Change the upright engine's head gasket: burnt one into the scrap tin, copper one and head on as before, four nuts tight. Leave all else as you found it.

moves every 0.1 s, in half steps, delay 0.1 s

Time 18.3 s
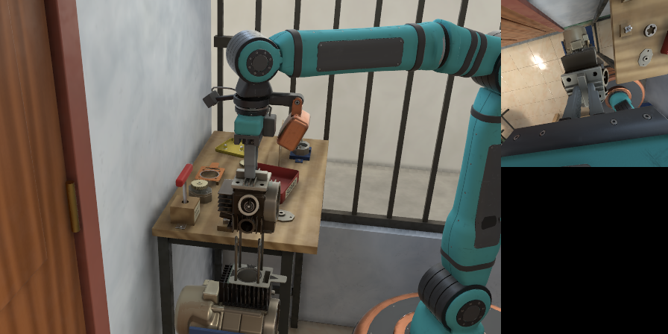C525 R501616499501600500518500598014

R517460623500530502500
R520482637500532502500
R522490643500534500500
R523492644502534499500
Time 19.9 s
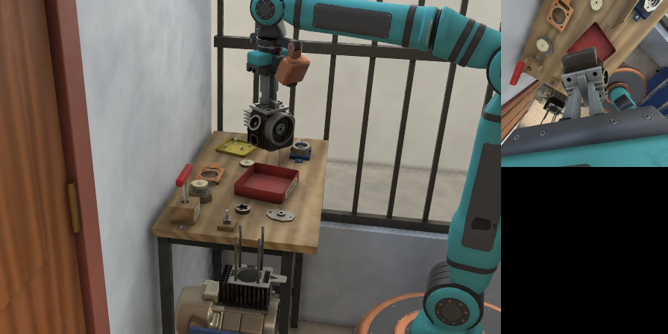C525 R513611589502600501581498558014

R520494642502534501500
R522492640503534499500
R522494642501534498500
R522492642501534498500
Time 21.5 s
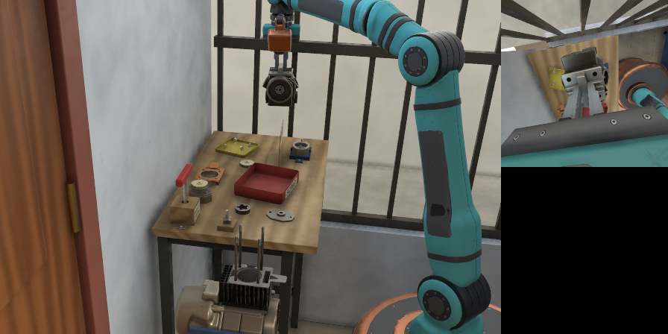C525 R525615679504600499599496487014

R505624509
R504624501
R502614498498500498500
R501586496
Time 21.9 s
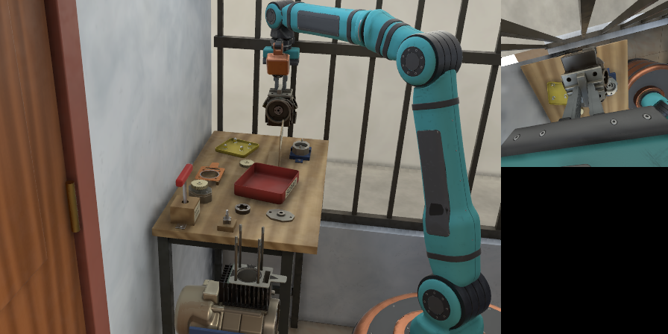C525 R526636684503600500599497483014

R501556496
R503532495
R504520497
R502510498
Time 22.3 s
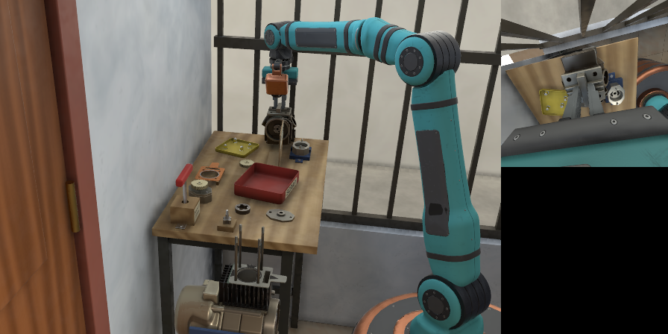C525 R526650683503600499599497483014

hold
hold
R502502498500500500518
hold
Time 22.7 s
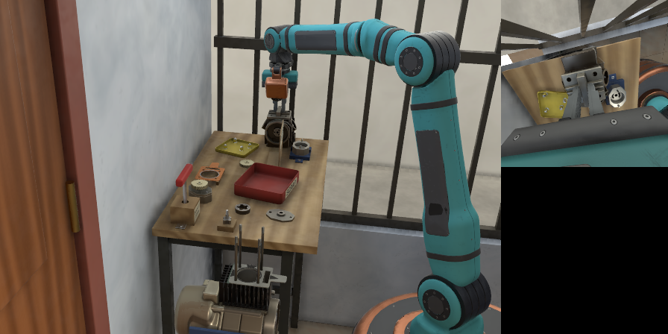C525 R526652684504600500599496483014

hold
hold
R502496498
R502470489502498500500
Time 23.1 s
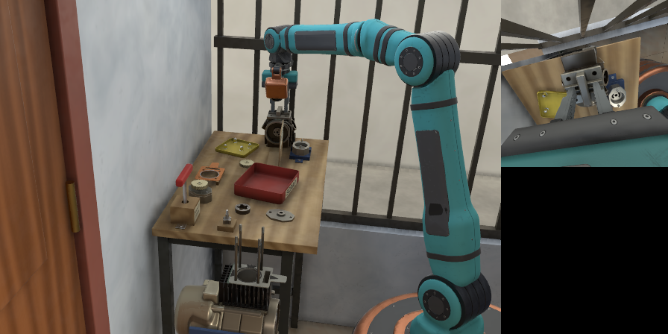C525 R526652683504600499599496483032

R501442471504494499512
R500432429508484501500
R500446387512474500500
R498470355516464500500
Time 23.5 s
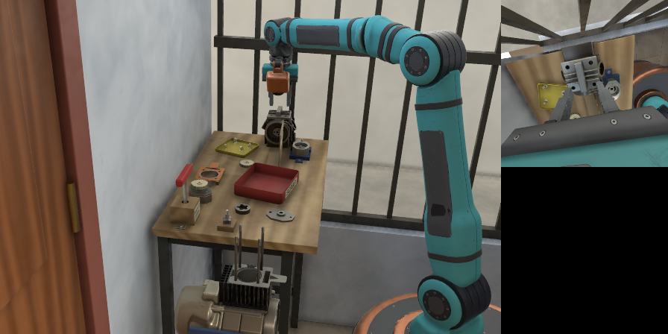C525 R526643675504600503599497490044

R499490343518462500500
R497504340516460501500
R498510340516462502500
R497514339516460505500
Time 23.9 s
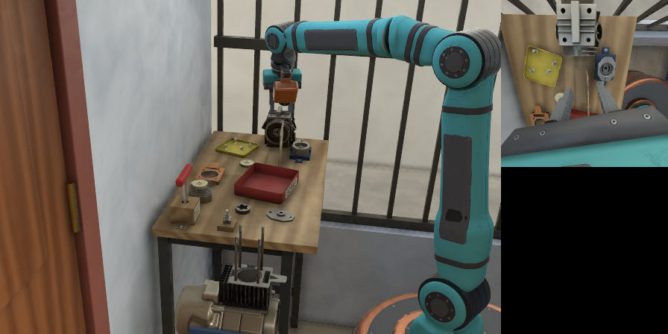C525 R525643652502599513599497510044

R496514338517460506500
R497516339515460507500
R496514338515462508500
R495516338514462508500
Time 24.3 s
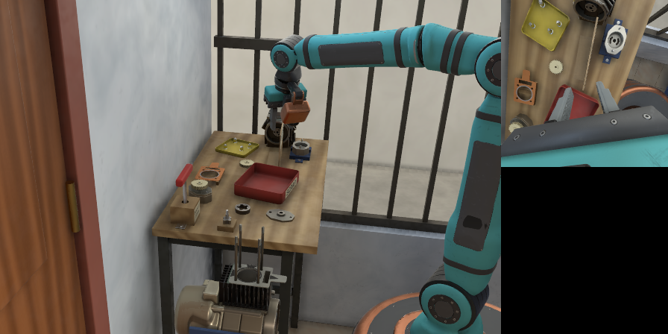C525 R524646625495597523595497532044

R493514338514462509500
R494516336513460510500
R493514338513460511500
R493516338512460511500
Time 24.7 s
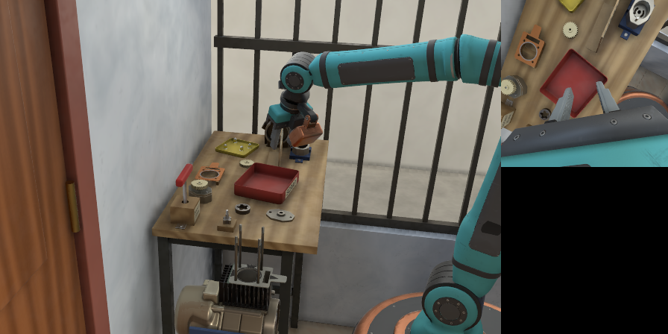C525 R523649598485594529586498552044

R492514335511460512500
R491516335511460513500
R490514335510460513500
R491516335509460514500
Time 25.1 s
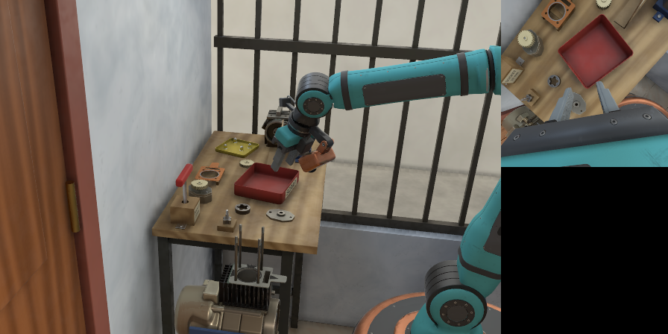C525 R521652568470590532570498572044

R491514333508460514500
R492514332507460515500
R491514332507460515500
R491516332504460517500
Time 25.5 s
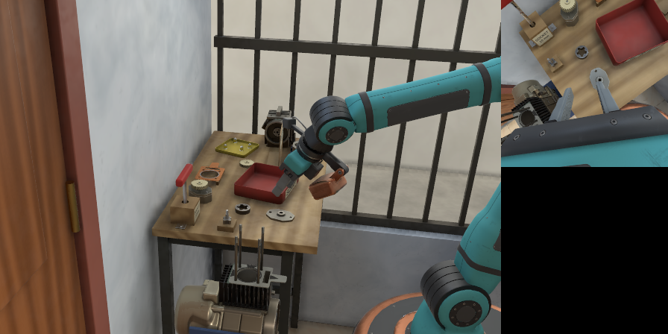C525 R520654544458586529554498584044

R491518332504460518500
R492524332503460519500
R493530333503460516500
R493546343501462514500
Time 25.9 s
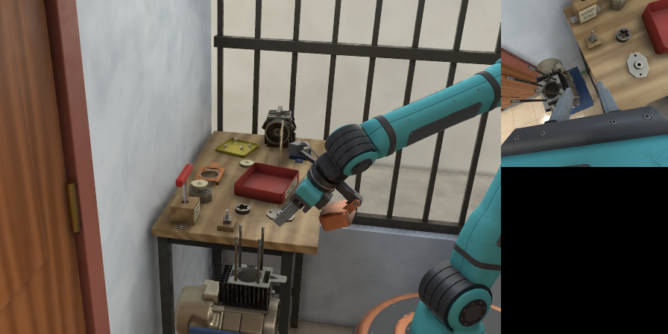C525 R519658516444580521535499594044

R494562363502468512500
R495574406500478508500
R498574447499488506500
R498554480498494502500
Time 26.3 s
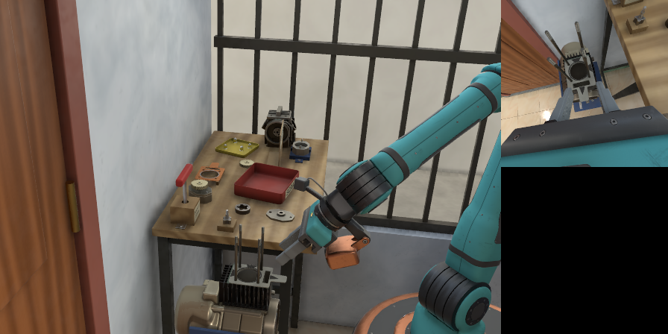C525 R517670495436576512518499598044

hold
hold
hold
hold
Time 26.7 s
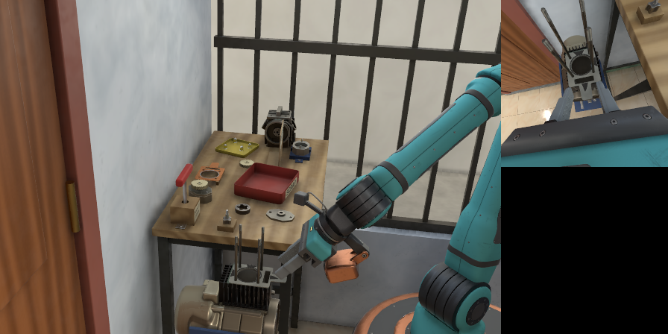C525 R517674494435575511517500599044

R502516500500500500492
R502532500
R502544500
R502538502
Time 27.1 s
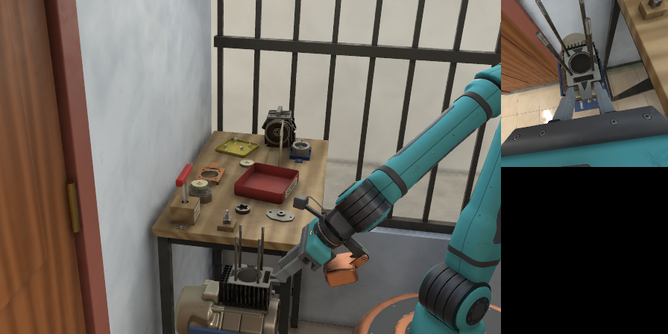C525 R517678494435575511517500599036

R502524502
hold
hold
hold
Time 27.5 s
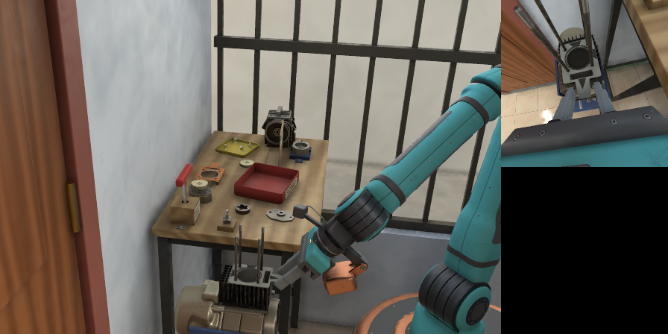C525 R517681494435575511517500599036

R502498500500500500464
hold
hold
hold
hold
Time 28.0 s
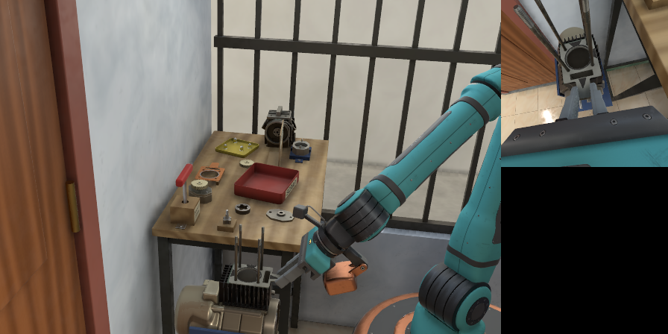C525 R517681494435575511517500599021

R500492500
R500486500
R500478500
R498474500
R498470500
